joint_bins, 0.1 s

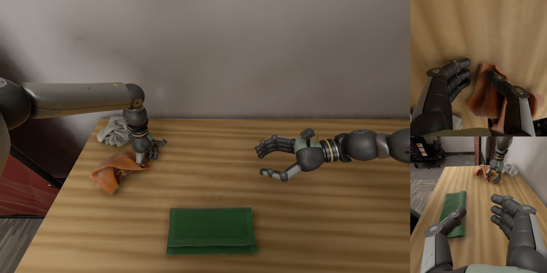R joints 87 84 -104 123 -25 37 141, 425 -170 1001, 7 91 -41, 100 -4 7, 47, tips 0 -33 145, 23 31 147, 0 32 146, -23 31 147. L joints 93 29 -121 78 -68 12 125, 563 242 801, -12 3 -99, -96 25 12, 30, tips 0 25 145, 23 -23 147, 0 -23 147, -23 -23 147. Torso joints 720. Base. Head 0 49. Camera 133 -1 1444, 66 0 -75, 0 -100 0

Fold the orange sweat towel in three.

128 128 128 128 128 128 128 94 128 128 128 128 128 128 128 128 128 128 128 128 128 128 128 128 128 128 128 61 128 128 128 128 128 128 128 128 128 128 128 128 128 128 128 128 128 128
